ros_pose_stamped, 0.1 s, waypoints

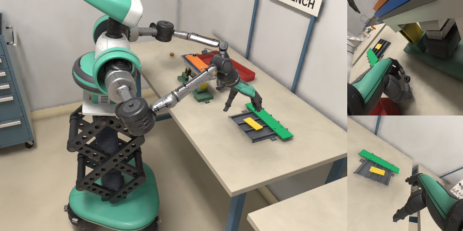R 494 -401 1069, 1 0 -100, 100 0 1, 96, tips 15 -12 123, 21 106 124, 4 106 125, -13 107 122, -28 104 102. L 588 89 855, 0 -1 -100, 22 98 -1, 18, tips 17 -24 106, 17 -70 108, 6 -43 74, -10 -40 66, -21 -39 60. Base. Camera 29 -1339 1750, 17 79 -58, 98 -20 2
right_pose: {position: {x: 0.4944, y: -0.4015, z: 1.0694}, orientation: {x: 0.707, y: 0.708, z: 0.003, w: 0.003}}
right_gripper: {position: 0.0960}
right_thumb: {thumb_x: 0.0149, thumb_y: -0.0120, thumb_z: 0.1231}
right_index: {index_x: 0.0211, index_y: 0.1056, index_z: 0.1242}
right_middle: {middle_x: 0.0040, middle_y: 0.1063, middle_z: 0.1253}
right_ring: {ring_x: -0.0125, ring_y: 0.1067, ring_z: 0.1216}
right_little: {little_x: -0.0282, little_y: 0.1044, little_z: 0.1022}
left_pose: {position: {x: 0.5882, y: 0.0895, z: 0.8552}, orientation: {x: -0.108, y: -0.994, z: 0.004, w: 0.000}}
left_gripper: {position: 0.0176}
left_thumb: {thumb_x: 0.0174, thumb_y: -0.0240, thumb_z: 0.1059}
left_index: {index_x: 0.0170, index_y: -0.0698, index_z: 0.1080}
left_middle: {middle_x: 0.0064, middle_y: -0.0434, middle_z: 0.0742}
left_ring: {ring_x: -0.0100, ring_y: -0.0402, ring_z: 0.0661}
left_little: {little_x: -0.0213, little_y: -0.0392, little_z: 0.0596}
base: {forward: 0.0000, left: 0.0000, turn_left: 0.000}

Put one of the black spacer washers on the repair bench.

right_pose: {position: {x: 0.4938, y: -0.4019, z: 1.0696}, orientation: {x: 0.707, y: 0.708, z: 0.003, w: 0.003}}
left_pose: {position: {x: 0.5878, y: 0.0882, z: 0.8495}, orientation: {x: -0.109, y: -0.994, z: 0.003, w: 0.000}}
left_gripper: {position: 0.0177}
left_thumb: {thumb_x: 0.0173, thumb_y: -0.0238, thumb_z: 0.1060}
left_index: {index_x: 0.0172, index_y: -0.0695, index_z: 0.1080}
left_middle: {middle_x: 0.0064, middle_y: -0.0440, middle_z: 0.0739}
left_ring: {ring_x: -0.0100, ring_y: -0.0402, ring_z: 0.0657}
left_little: {little_x: -0.0210, little_y: -0.0391, little_z: 0.0595}
base: {forward: 0.0000, left: 0.0000, turn_left: -0.001}
